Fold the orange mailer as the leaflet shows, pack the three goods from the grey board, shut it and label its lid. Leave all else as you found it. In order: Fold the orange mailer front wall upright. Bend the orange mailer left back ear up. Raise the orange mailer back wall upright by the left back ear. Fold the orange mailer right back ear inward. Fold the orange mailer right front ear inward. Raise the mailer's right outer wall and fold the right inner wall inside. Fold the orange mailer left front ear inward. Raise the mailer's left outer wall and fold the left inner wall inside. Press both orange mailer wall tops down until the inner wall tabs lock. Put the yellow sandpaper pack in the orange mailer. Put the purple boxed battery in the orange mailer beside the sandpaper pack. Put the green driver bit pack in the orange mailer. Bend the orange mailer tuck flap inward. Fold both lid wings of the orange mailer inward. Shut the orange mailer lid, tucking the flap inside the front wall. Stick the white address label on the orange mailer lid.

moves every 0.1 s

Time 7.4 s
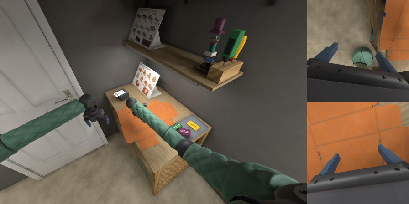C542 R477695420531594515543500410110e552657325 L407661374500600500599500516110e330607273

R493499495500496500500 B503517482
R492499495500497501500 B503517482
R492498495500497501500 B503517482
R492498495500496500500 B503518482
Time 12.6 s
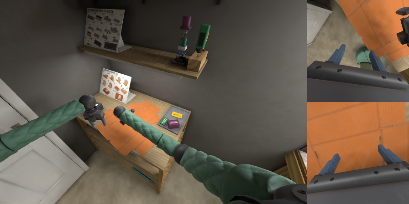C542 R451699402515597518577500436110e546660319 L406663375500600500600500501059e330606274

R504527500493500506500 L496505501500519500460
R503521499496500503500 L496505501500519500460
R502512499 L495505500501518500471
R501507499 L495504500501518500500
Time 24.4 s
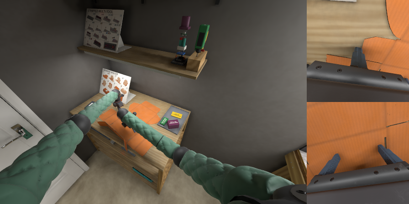C542 R450709402511598513576500436110e543662316 L414710458497600502576504435000e405614336

L505489494497500497500
L507482493494500493500
L509478491492500490500
L511477489490500489500
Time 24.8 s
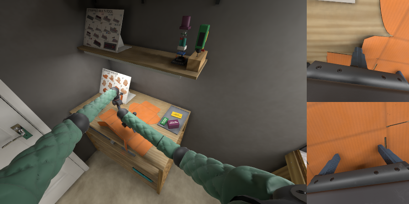C542 R450709402511599513577500436110e544662316 L415704457505600496576494435000e405612337

L514478486489500487500
L517480484489500487500
L520485482491500489500
L521489480494500493500
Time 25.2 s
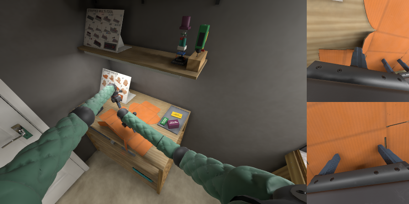C542 R450709402511598513576500436110e543662316 L419696454521596481573472438000e411606342

L520492480497500495500e491509494
L520493481498500497500e491508494
L526496481e496510494
L531502481
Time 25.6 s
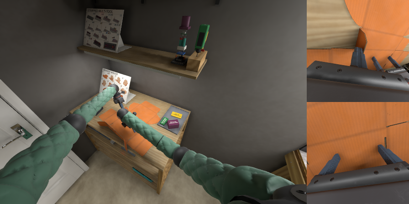C542 R450709402511598513577500436110e544662316 L429695446525594478572467439000e400614334

L530507483
L528513486502500502500
L524517488506500506500
L520521490509500510500
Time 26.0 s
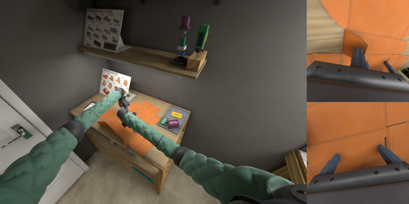C542 R450709402511599513577500436110e543662316 L439699441523595480573470438000e397621329

L516523492510500512540
L514516494507500508540
L511506496503500504540
L507500498501500501526
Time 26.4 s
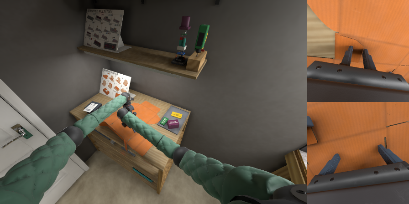C542 R450709403511598513576500436110e543662317 L446707438509599492576488436038e397625326

hold
L499492502
L496480507501500501500
L490475514502500502500
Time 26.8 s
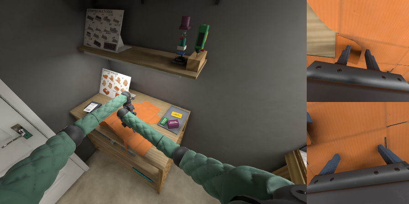C542 R450709402511599513577500436110e543662317 L446704439508599493576490436042e396624327

L484477519503500504495e507481515
L480486520505500504500e506484513
L477493521508500502500e503490508
L483498515507500501495
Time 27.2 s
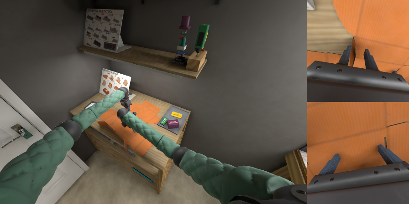C542 R450709402511599513576500436110e543662316 L437698448504600501576498435037e394618330

L493498506
L500498500501500500495
hold
L501499499501500500495
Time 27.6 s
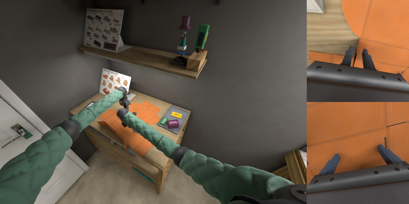C542 R450709402511599513577500436110e543662317 L435697450503600504576500435027e393618330

hold
L501499499500500500495
hold
L501499499500500500495
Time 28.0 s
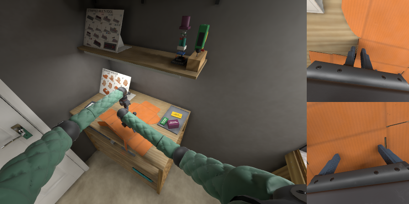C542 R450709402511599513576500436110e543662317 L435698450503600504576500435017e393618329

hold
L501498499500500500497
L501498499
L501498499500500500497
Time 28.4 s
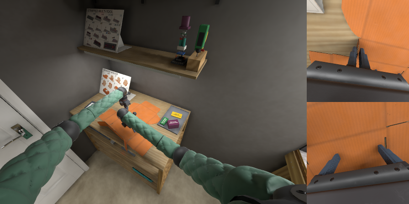C542 R450709402511599513576500436110e543662317 L435697450503600504576500435009e393618329

hold
L501499499500500500497
hold
hold
L501499499500500500505
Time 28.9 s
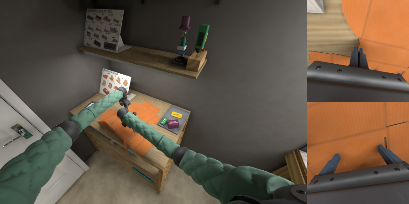C542 R450709402511599513576500436110e543662317 L435697450503600504576500435002e393618329

hold
hold
hold
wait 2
L501498498
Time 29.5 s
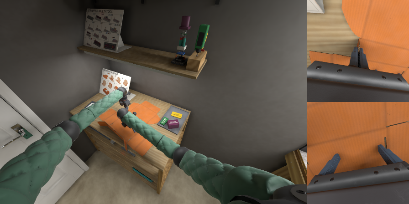C542 R450709402511599513576500436110e543662317 L435697450503600505576500435003e393618329

L498495495
L494491491499500500500
L489488486498500501500
L486487481
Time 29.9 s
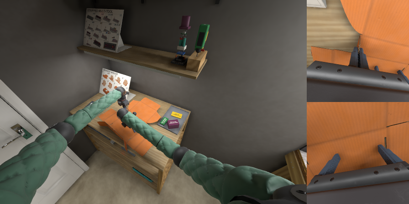C542 R450709402511599513577500436110e543662316 L433695447503600505576501435003e387618326

L483488477
L480491473
L478497472497501501500
L478503472
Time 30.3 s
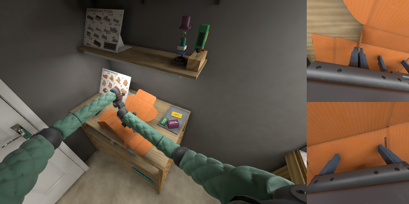C542 R450709402511599513577500436110e544662316 L424692436502600504576501435003e375620319

L480509474497501501500
L482514476
L484518478497501502500
L486520482498500501500e497505494
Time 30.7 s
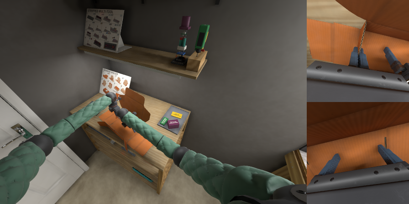C542 R450709403511599513577500436110e544662317 L417697428502600502576500435003e368622312

L492523489502500499500
R503507498 L498524495505501496500
R503489495502501502500e504500502 L500523498507501494500
R504468490504501504500e512502500 L502519500508500494500
